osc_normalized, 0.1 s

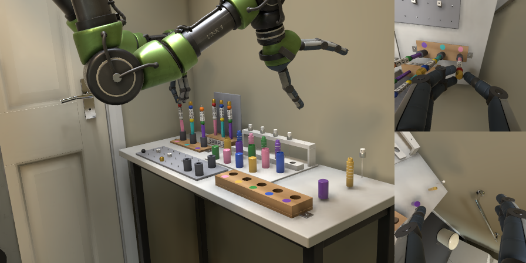R 578 -348 300, 78 -24 -58, 47 -39 79, 126, tips 0 -75 146, 12 74 147, -12 74 147. L 652 366 170, 0 -1 -100, -1 100 -1, 12, tips 0 15 146, 12 -16 147, -12 -12 146. Base. Camera -174 -952 416, 55 80 -24, 81 -58 -7

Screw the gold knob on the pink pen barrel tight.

[0.000, 0.000, 0.000, 0.000, 0.000, 0.000, -1.00, 0.000, 0.000, 0.000, 0.000, 0.000, 0.000, 0.000, 0.000, 0.000, -0.002, 0.000, -0.003, -0.001, -0.005, 0.285, 0.80, 0.000, 0.000, 0.000, 0.000, 0.000, 0.000, 0.000, 0.000, 0.000, 0.000, 0.000, 0.000]
